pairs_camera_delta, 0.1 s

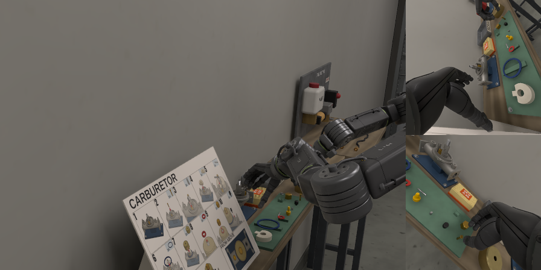R 313 153 1740, -5 96 27, -94 -14 31, 20, tips 13 23 105, 18 55 105, 3 56 105, -10 56 102, -23 58 92. L 143 158 1439, -50 81 30, 12 41 -91, 81, tips 13 10 103, 18 -89 104, 3 -90 105, -11 -90 102, -24 -88 86. Base. Camera 661, 5 -96 -27

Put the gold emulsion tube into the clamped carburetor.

R: position x=+0 y=+5 z=+1 grip=+1 thumb thumb_x=+0 thumb_y=+0 thumb_z=+0 index index_x=+0 index_y=+0 index_z=+0 middle middle_x=+0 middle_y=+0 middle_z=+0 ring ring_x=+0 ring_y=+0 ring_z=+0 little little_x=+0 little_y=+0 little_z=+0 | L: position x=+0 y=+0 z=+0 index index_x=+0 index_y=+0 index_z=+0 middle middle_x=+0 middle_y=+0 middle_z=+0 ring ring_x=+0 ring_y=+0 ring_z=+0 | base forward=+0 left=+0 turn_left=+0.0
